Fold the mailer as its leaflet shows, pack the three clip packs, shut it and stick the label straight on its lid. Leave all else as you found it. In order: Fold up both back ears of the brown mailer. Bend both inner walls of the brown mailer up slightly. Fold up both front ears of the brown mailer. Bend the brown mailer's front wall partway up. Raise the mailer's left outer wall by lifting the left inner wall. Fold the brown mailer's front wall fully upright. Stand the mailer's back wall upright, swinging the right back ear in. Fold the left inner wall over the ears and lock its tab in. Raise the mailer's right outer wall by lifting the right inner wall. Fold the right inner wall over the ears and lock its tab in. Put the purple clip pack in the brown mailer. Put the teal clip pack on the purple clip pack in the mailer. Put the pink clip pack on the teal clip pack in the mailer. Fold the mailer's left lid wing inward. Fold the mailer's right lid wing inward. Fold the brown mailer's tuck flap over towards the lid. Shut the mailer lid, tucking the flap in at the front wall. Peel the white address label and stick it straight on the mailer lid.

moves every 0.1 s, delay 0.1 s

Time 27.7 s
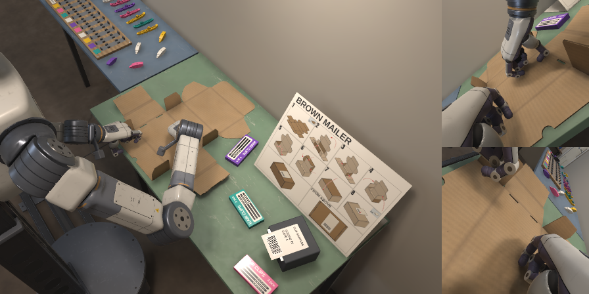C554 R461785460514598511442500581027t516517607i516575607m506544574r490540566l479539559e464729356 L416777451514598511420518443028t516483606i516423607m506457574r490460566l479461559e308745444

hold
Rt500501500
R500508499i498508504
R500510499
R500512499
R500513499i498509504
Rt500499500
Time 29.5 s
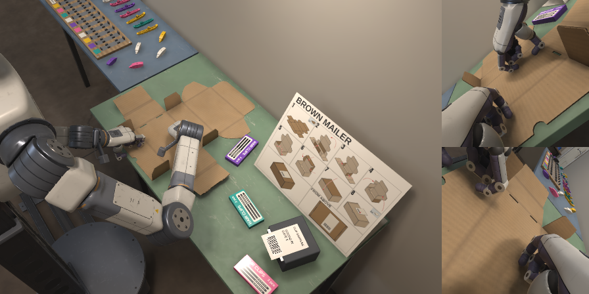C554 R461785459514598511442499581027t516518606i516575607m506544574r490540566l479539559e464729356 L418785451514598511420518443027t516483606i516423607m506457574r490460566l479461559e309746445

Rt502498501i498512506 L508502508
Ri498513506 L509502508
L507502506
L506501506t500499500
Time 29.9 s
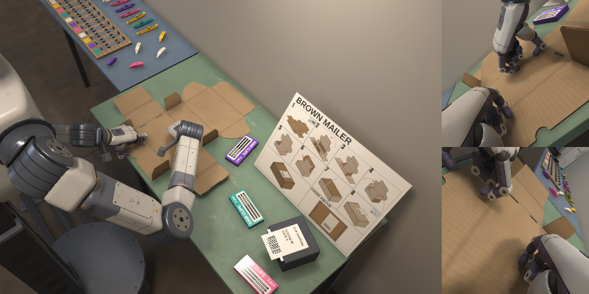C554 R461785459514598512442499581027t516518606i516575607m506544574r490540566l479539559e464729356 L420785453514598510420517443029t516484607i516423607m506457574r490460566l479461559e311746446

L506499506500500500500
L506495505t500497499
Ri498513505 L506491504
L506487504t501496498
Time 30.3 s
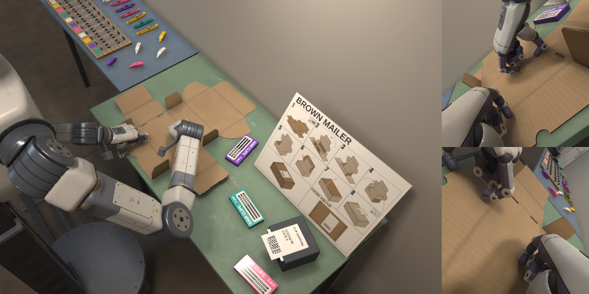C554 R461785460514598512442499581027t516518607i516576607m506544574r490540566l479539559e464729356 L420784454513599510420517443030t516485608i516423607m506457574r490460566l479461559e312747447

L508484506t501495497
Rt501497500 L510481507
L509481506t500499499
L508482507t500502501
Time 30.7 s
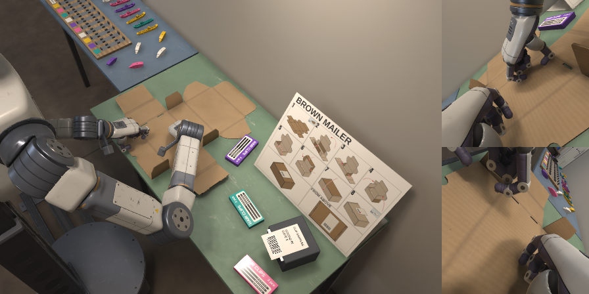C554 R461785460514598512442498581027t517518607i516577607m506544574r490540566l479539559e464729356 L423777456514598510420518443026t516481606i516423607m506457574r490460566l479461559e314747447

L510483510
L513486512
Rt500497500 L515488512e517502510
L509489508
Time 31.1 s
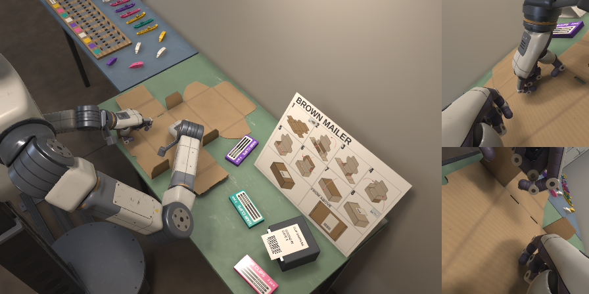C554 R461785460514598512442498581027t517518607i516577607m506544574r490540566l479539559e464729356 L426770458514598511420518443027t516482606i516423607m506457574r490460566l479461559e320748449

L498488499
L492488495500501500500
L494492497500504499500
Ri498511505 L497494501500507499500
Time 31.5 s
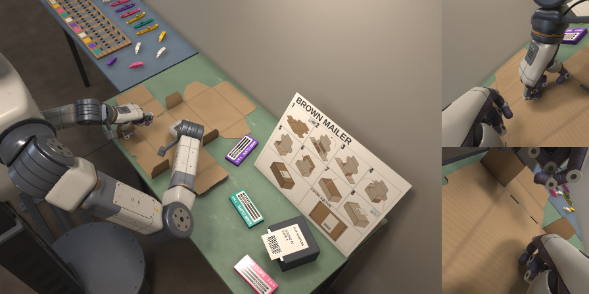C554 R461785460514598512442498581028t517517607i516577607m506544574r490540566l479539559e464729356 L427765459514598510420518443027t516483607i516423607m506457574r490460566l479461559e322748450

L497493502501509499500
L497493502501510499500
L498495502500508499500
L499497502500505499500
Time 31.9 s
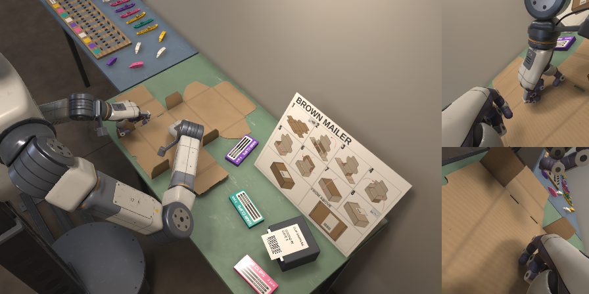C554 R461785460514598512442498582028t516517607i516577607m506544574r490540566l479539559e464729356 L425761459517598510414520454027t516483607i516423607m506457574r490460566l479461559e318747456

Rt499497499 L500499502
hold
hold
hold
hold
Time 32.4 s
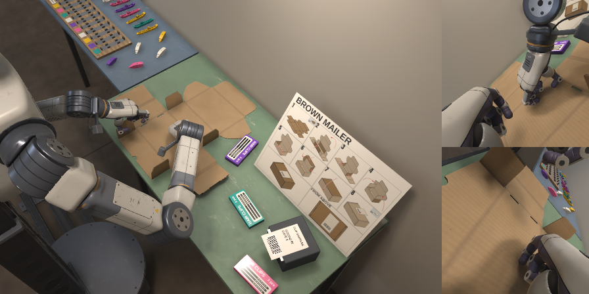C554 R461785460514598512442498582028t516517607i516577607m506544574r490540566l479539559e464729356 L424759459519598509412521458027t516483607i516423607m506457574r490460566l479461559e317746458

L502502502
Rt500498499
L502502502
Ri498510505
L501501502
hold
Rt500499499 L498505500500499501500
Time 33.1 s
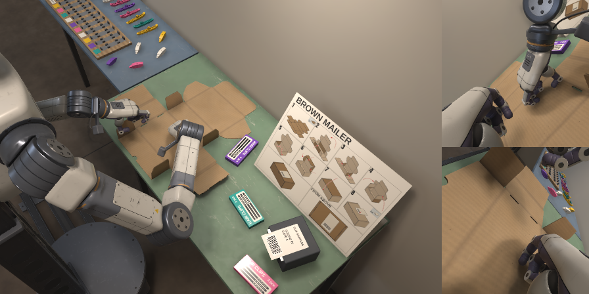C554 R461785460514598512442498582028t516517607i516577607m506544574r490540566l479539559e464729356 L424760459519598509412521458027t516483607i516423607m506457574r490460566l479461559e317746458

L492513495499497501500
L487523490499494501500
L483532487499491502500
L486534487499491502500e484498477
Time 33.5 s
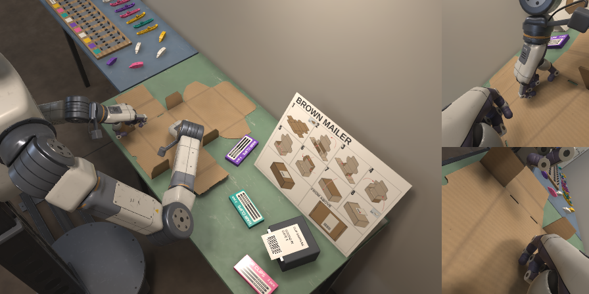C554 R461785460514598512442498581028t516517606i516577607m506544574r490540566l479539559e464729356 L421765457517598509414520453027t516483607i516423607m506457574r490460566l479461559e313746454

L493530491499493501500
L499521496
hold
hold
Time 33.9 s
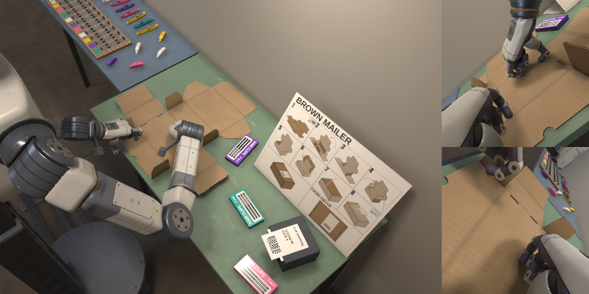C554 R461785460514598512442498581028t516517606i516577607m506544574r490540566l479539559e464729356 L417777452515598510419518445027t516483607i516423607m506457574r490460566l479461559e308745446

Ri498509505 L501501502
hold
L503508503500499501500
L505518505
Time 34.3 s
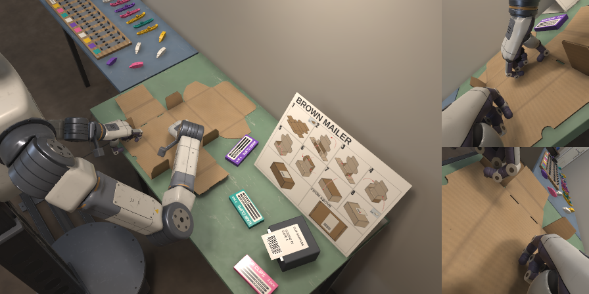C554 R461785460514598512442498581028t516517606i516577607m506544574r490540566l479539559e464729356 L417777452515598510419518445027t516483607i516423607m506457574r490460566l479461559e308745446

L506521505
Ri499508506 L504516504
L503509503
hold
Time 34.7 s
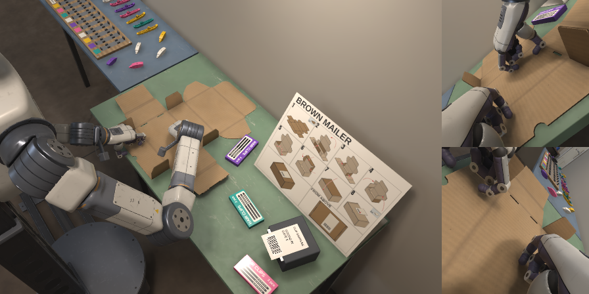C554 R461785460514598512442498581028t516517606i516577607m506544574r490540566l479539559e464729356 L418784453514599510419517444027t516483607i516423607m506457574r490460566l479461559e309746446

L504504504
L508504508
Ri499509505 L509503509
Rt501499500 L507503507
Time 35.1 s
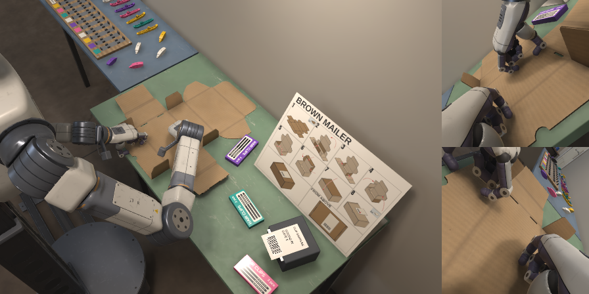C554 R461785460514598513442498581028t516517606i516577608m506544574r490540566l479539559e464729356 L420785454514599510419517444028t516483607i516423607m506457574r490460566l479461559e310746446

Rt501500500 L506502507
R499516498t500501500 L506500507
Rt500501500 L507496507t499496498
L507492505
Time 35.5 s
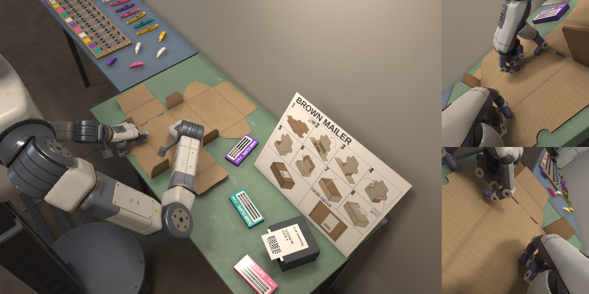C554 R461785460514598513442498582028t516517606i516577608m506544574r490540566l479539559e464729356 L420784455513599510419516444031t516486608i516423607m506457574r490460566l479461559e311746447

Ri499508505 L508487505t500495497
Rt500499500 L509483506t500494497
Ri499507505 L511481508e509502507
R497516496 L511480508500500499500e511502508
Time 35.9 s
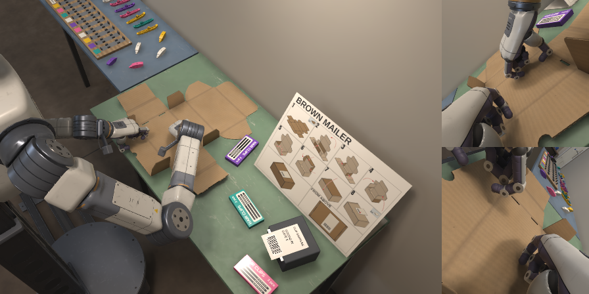C554 R461785460514598513442498582028t516518606i516578608m506544574r490540566l479539559e464729356 L422778457514598510419518444027t516482606i516423607m506457574r490460566l479461559e313747447

L509482507t501501500
L510482509t501503501
Ri499506505 L513485511
L515489512t500502501
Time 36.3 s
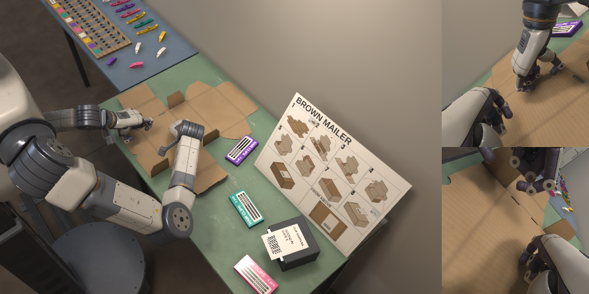C554 R461785460514598513442498582028t516517606i516578608m506544574r490540566l479539559e464729356 L426771460515598510419518444026t516481606i516423607m506457574r490460566l479461559e318748450

L509489508
L498487499
Ri499506504 L492488494500501500500
L493492497500504500500
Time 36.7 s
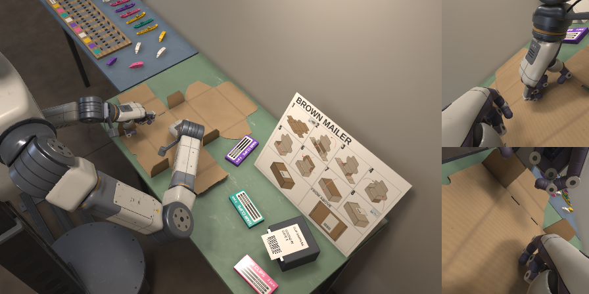C554 R461785461514598513442498582028t516517606i516577608m506544574r490540566l479539559e464729356 L428765461515598510419518444028t516483607i516423607m506457574r490460566l479461559e323748452

Ri499505504 L496494501501507499500
L497493502501509498500
L497493502500509499500
L498494502500508499500
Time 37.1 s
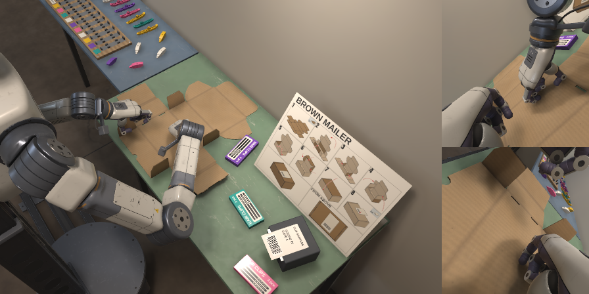C554 R461785460514598512442498582028t516517606i516578607m506544574r490540566l479539559e464729356 L425761461517598510414520454028t516483607i516423607m506457574r490460566l479461559e319747455

L499497502500506499500
Ri500504504 L500499501
hold
L501501501
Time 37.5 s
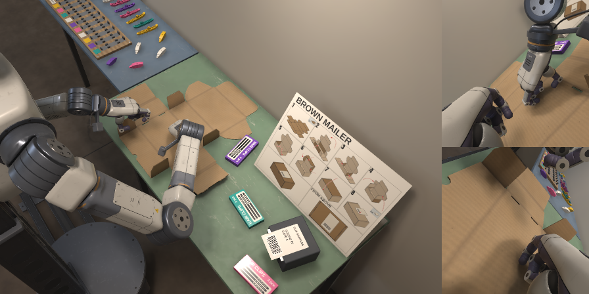C554 R461785460514598512442498582028t516517606i516578607m506544574r490540566l479539559e464729356 L425760461519598508411521460028t516483607i516423607m506457574r490460566l479461559e317746460

hold
L498506499500498501500
Ri500503504 L492513495500496501500
L486523491499494502500
L483532488499492502500e479497480
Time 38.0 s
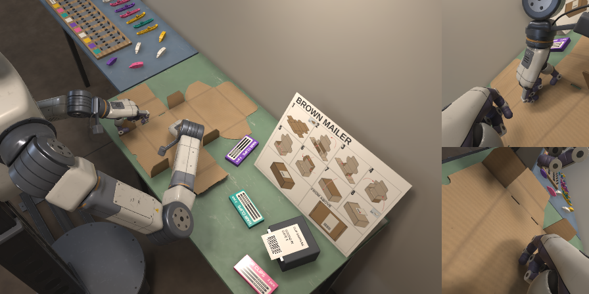C554 R461785461514598512443498582028t516517606i516578607m506544574r490540566l479539559e464729356 L424761460518598509412520458028t516483607i516423607m506457574r490460566l479461559e315746457

Rt499499501i500503505 L486534488499492502500
L493530491499494501500
Rt499500500 L499521495499496500500
Ri500503504 L501510498500498500500
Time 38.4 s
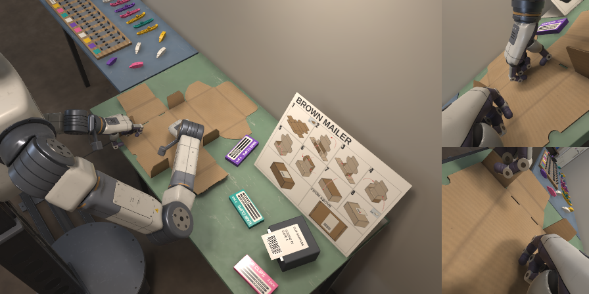C554 R461785461514598512443498582028t516517607i516577608m506544574r490540566l479539559e464729357 L417775455515598509417518448028t516483607i516423607m506457574r490460566l479461559e308745449

hold
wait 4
Rt501500500 L501500501
hold
hold
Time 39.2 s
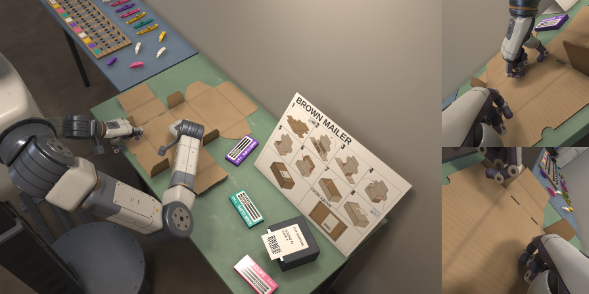C554 R461785461514598513442498582028t516517606i516577607m506544574r490540566l479539559e464729357 L417777454515598510418518446028t516483607i516423607m506457574r490460566l479461559e307745447

hold
L504512503
L506522505
L505520504
Ri500503504 L503512502
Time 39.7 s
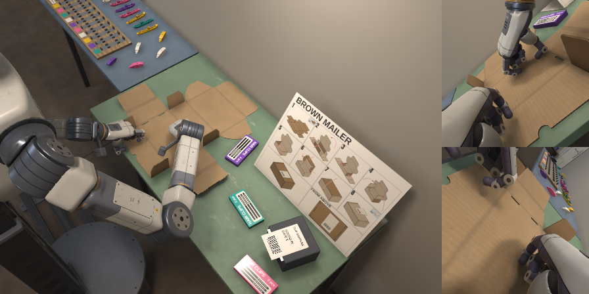C554 R461785461514598513442498582028t516517606i516577607m506544574r490540566l479539559e464729357 L418781454515598510418518446028t516483607i516423607m506457574r490460566l479461559e308745447

L502506502
L503503503
Rt501500500 L506503505
L509503507
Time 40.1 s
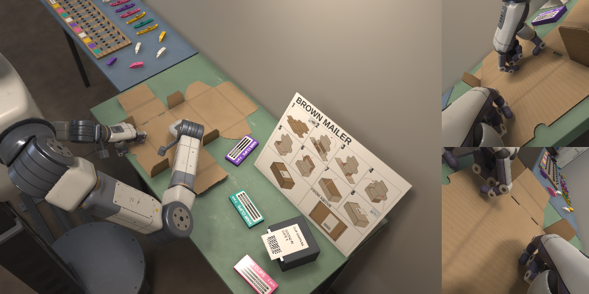C554 R461785461514598513442498582028t516517606i516577607m506544574r490540566l479539559e464729357 L419785455515598510418518446028t516483607i516423607m506457574r490460566l479461559e309745447

L508502507
Lt500498499
L506500506
R498516495 L507497506t500496498
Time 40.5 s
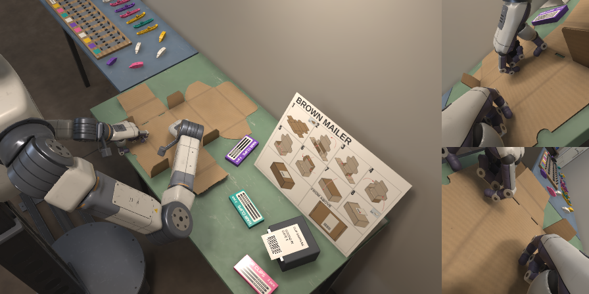C554 R461785461514598513443498582028t516518606i516577607m506544574r490540566l479539559e464729357 L420784456514599509417517446031t517486607i516423607m506457574r490460566l479461559e311746448

R498517495 L507493506t499495498
L508489506t499494497
L509485506t499493497
L510482508
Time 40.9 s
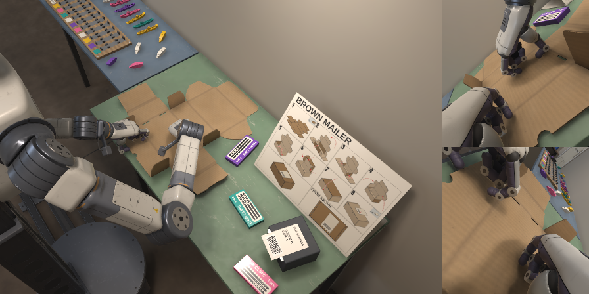C554 R461785461514598513443498582027t516518606i516577607m506544574r490540566l479539559e464729357 L421783457514599509417517446031t516486608i516423607m506457574r490460566l479461559e311746449

Rt501499500 L511480508t500492496e512503508
Rt501499501 L513480509t500492495
L516481511
L514484511t501502500
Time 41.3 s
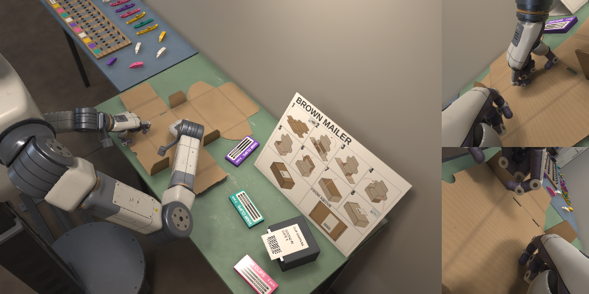C554 R461785461514598513443498582027t516518606i516577607m506544574r490540566l479539559e464729357 L424774459515598510418518446024t516479605i516423607m506457574r490460566l479461559e315747451

Ri500502504 L513486511t501505502
R497516494 L512488510
L504488503t500503501
L494487495
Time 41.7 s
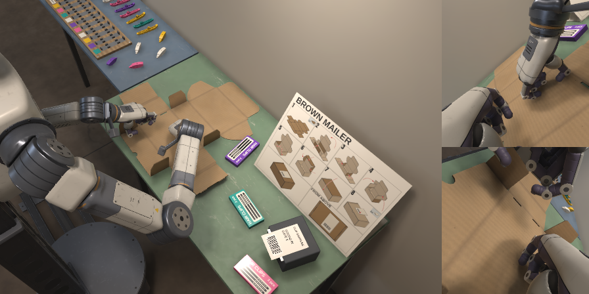C554 R461785461514598512443498582027t516518607i516577607m506544574r490540566l479539559e464729357 L429768463515598510418518446026t516481606i516423607m506457574r490460566l479461559e322748454

Rt501498500 L492490495500502500500
L495493499501505500500
L497494501501508499500
L497493501500510498500
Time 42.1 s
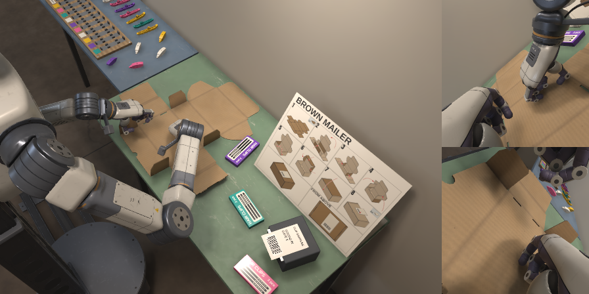C554 R461785461514598512443498582027t516517607i516577607m506544574r490540566l479539559e464729357 L427763462515598510416518448027t516483606i516423607m506457574r490460566l479461559e321748454

L497493502500509498500
L497495502501507499500
Ri500503504
L501500501
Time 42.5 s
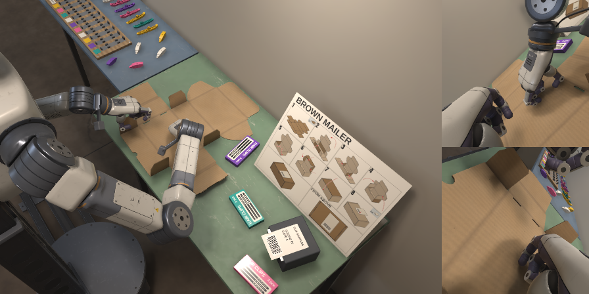C554 R461785461514598512442498582028t516517606i516576607m506544574r490540566l479539559e464729357 L425760462519598509410521461027t516483606i516423607m506457574r490460566l479461559e317746461

Rt501499500
hold
Ri500504504
hold
hold
L501501500
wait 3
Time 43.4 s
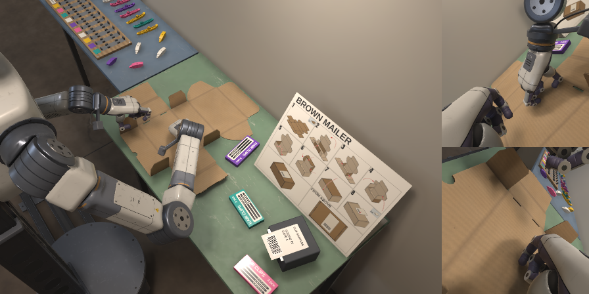C554 R461785461514598512442498582028t516517606i516576607m506544574r490540566l479539559e464729357 L425760462519598509410521461027t516483606i516423607m506457574r490460566l479461559e317746461

L500505496499497501500
L499509490499494501500
L498513483499490501500
L498516479499487501500e501504466
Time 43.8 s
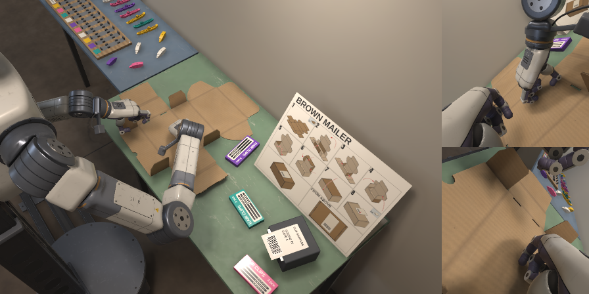C554 R461785461514598512442498582028t516517606i516576607m506544574r490540566l479539559e464729357 L425762459518598509413520456027t516483606i516423607m506457574r490460566l479461559e317747457

L499521476499486502500e504503475
L501524476500487502500e508502488
L504528478500490501500e509502495
L507531480500493500500e508502491
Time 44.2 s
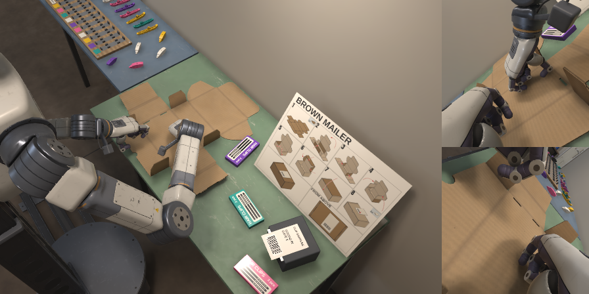C554 R461785461514598512442498582028t516517606i516577607m506544574r490540566l479539559e464729357 L424771449514598511423518439027t516483606i516423607m506457574r490460566l479461559e319748447

L507528485499496500500e506501489
L506521490499498500500e505501491
L505516496e503501496
L504514500e503500500
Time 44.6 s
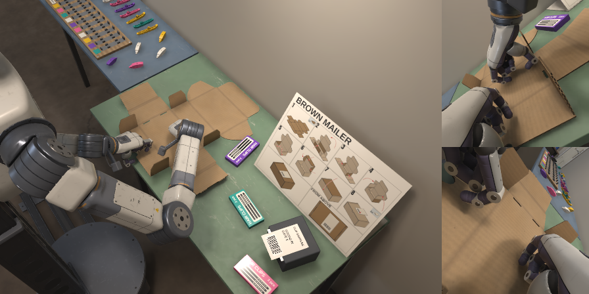C554 R461785461514598512442498582028t516517606i516577607m506544574r490540566l479539559e464729357 L427782443513598512426518435027t516483606i516423607m506457574r490460566l479461559e321749443

L504510504
L505505505
L505503504500500501500
L505503504
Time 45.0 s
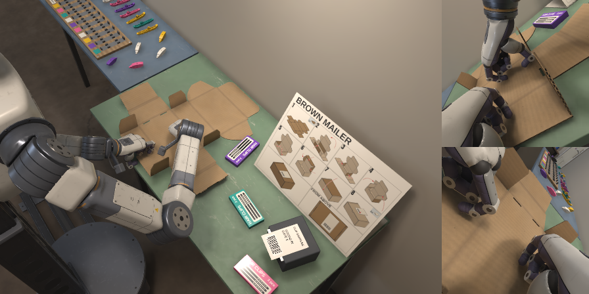C554 R461785461514598512443498582028t516517606i516577607m506544574r490540566l479539559e464729357 L428785444514598511426518435027t516482606i516423607m506457574r490460566l479461559e322749443

L505503504
L505503505
L504503505
L504503504
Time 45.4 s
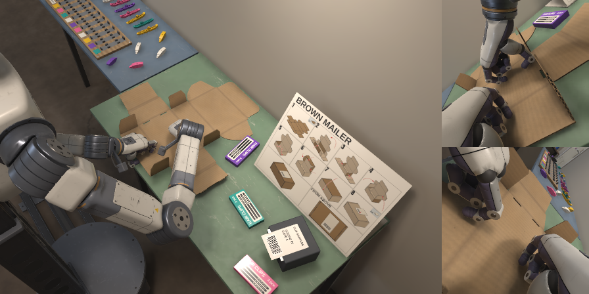C554 R461785461514598512443498582028t516517606i516577607m506544574r490540566l479539559e464729357 L430785445513599511426517435028t516483606i516423607m506457574r490460566l479461559e324749444

Rt500499501
hold
hold
L503502504
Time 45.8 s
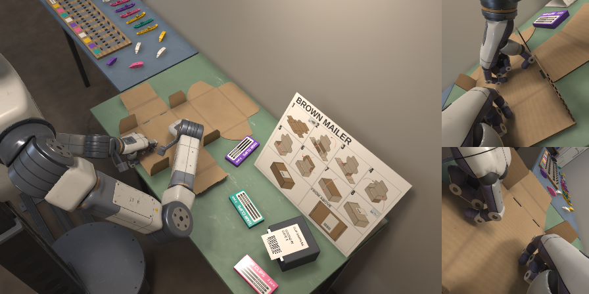C554 R461785461514598512443498582028t515517607i516577607m506544574r490540566l479539559e464729357 L430785445513599511426517435028t516483607i516423607m506457574r490460566l479461559e325749444

L504501505t501499500
L505498505
Rt502499500 L505495505
L506492505t500497499
